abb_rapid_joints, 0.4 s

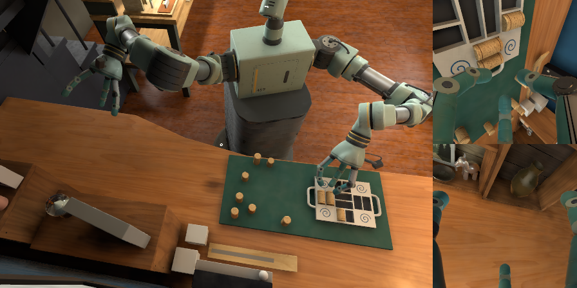R joints 134 18 55 128 50 136 105, 202 -617 268, 69 -53 -49, -61 -79 -2, 142, tips 0 -82 147, 71 41 147, -71 41 147. L joints 85 38 -64 119 -137 94 56, 536 70 96, 51 -44 -74, 86 22 46, 38, tips 0 26 147, 24 -14 147, -23 -13 147. Torso joints 233. Base. Camera 754 -289 849, -50 3 -87, 16 99 -5
T_ROB_R: MoveAbsJ [133.5,18.3,54.9,128.2,49.9,136.0,104.7], vmax, fine, tool0;
T_ROB_R: g_MoveTo 142.1;
T_ROB_R: Set_thumb [0.0,-81.8,146.7];
T_ROB_R: Set_index [70.7,40.8,146.7];
T_ROB_R: Set_middle [-70.7,40.8,146.7];
T_ROB_L: MoveAbsJ [85.0,38.3,-63.9,118.8,-136.8,94.1,56.0], vmax, fine, tool0;
T_ROB_L: g_MoveTo 37.5;
T_ROB_L: Set_thumb [0.0,26.2,146.6];
T_ROB_L: Set_index [23.8,-13.7,147.4];
T_ROB_L: Set_middle [-23.2,-13.0,146.7];
Set_torso [233.5];
Set_base [0.0,0.0,0.0];

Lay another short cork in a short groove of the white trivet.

T_ROB_L: MoveAbsJ [78.1,30.1,-50.3,122.1,-132.2,103.2,96.5], vmax, fine, tool0;
T_ROB_L: g_MoveTo 36.7;
T_ROB_L: Set_thumb [0.0,26.6,146.7];
T_ROB_L: Set_index [23.3,-13.5,147.2];
T_ROB_L: Set_middle [-22.3,-13.3,146.2];
Set_base [-0.1,-0.2,0.0];
